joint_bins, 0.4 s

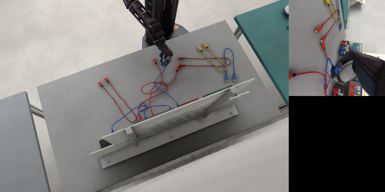R joints -37 36 21 113 22 -29 -36, 342 -431 938, 36 -61 -71, 87 50 1, 5, tips 13 26 104, 13 50 105, 6 38 52, -8 36 47, -18 35 42. Torso joints 822. Base. Camera 685 -863 2058, -24 19 -95, 67 74 -2

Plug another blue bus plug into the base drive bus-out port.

128 128 128 128 128 128 128 0 128 128 128 128 128 128 128 128 128 128 128 128 128 128 128 128 121 91 152
